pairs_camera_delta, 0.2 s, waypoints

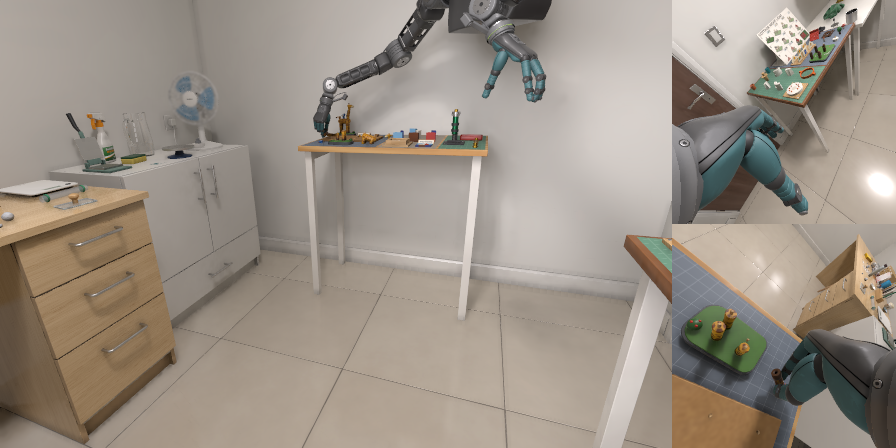R -59 -442 1790, 2 75 66, -46 59 -67, 2, tips 15 34 124, 16 58 126, 6 44 67, -10 41 59. L 412 -310 872, -5 93 36, -58 -32 75, 96, tips 15 12 123, 21 -106 124, 4 -106 125, -13 -107 122. Base. Camera 1063, -3 -94 -34

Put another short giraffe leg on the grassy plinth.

R: position x=+17 y=-4 z=+4 rotation rx=+6.4 ry=+10.1 rz=-2.4 grip=-2 thumb thumb_x=+0 thumb_y=+5 thumb_z=-1 index index_x=+1 index_y=-6 index_z=-2 middle middle_x=+0 middle_y=+0 middle_z=+0 ring ring_x=+0 ring_y=+0 ring_z=+0 | L: position x=+0 y=+0 z=+0 | base forward=+0 left=+0 turn_left=+0.0
